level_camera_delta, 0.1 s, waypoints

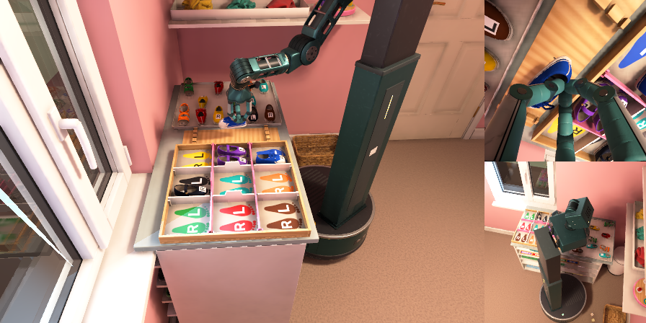R -16 657 1028, 0 100 0, 16 0 -99, 0, tips 0 -9 152, 5 3 151, -5 3 151. Base. Camera 758, 0 65 76, 100 1 0

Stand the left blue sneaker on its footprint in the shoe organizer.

R499498500500499500538t500528480i468481469m533482468 B500500500
